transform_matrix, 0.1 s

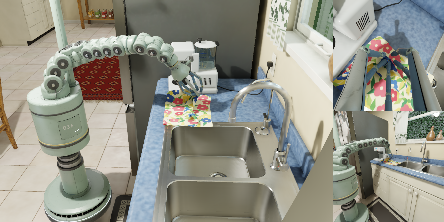R 579 537 1009, 22 53 -82, 51 -78 -37, 24, tips 0 -22 191, 21 -7 192, 13 18 191, -5 7 192, -10 -3 191. Camera 1551 -506 1707, -66 56 -49, 66 75 -2
matrix: 0.834 0.508 0.216 0.579 0.334 -0.776 0.534 0.537 0.439 -0.373 -0.817 1.009; gripper: 0.024; thumb: 0.000 -0.022 0.191; index: 0.021 -0.007 0.192; middle: 0.013 0.018 0.191; ring: -0.005 0.007 0.192; little: -0.010 -0.003 0.191

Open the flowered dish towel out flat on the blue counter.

matrix: 0.858 0.469 0.211 0.581 0.285 -0.775 0.564 0.571 0.428 -0.424 -0.798 0.998; gripper: 0.009; thumb: 0.000 -0.022 0.192; index: 0.022 -0.007 0.192; ring: 0.001 -0.002 0.186; little: 0.002 0.001 0.186
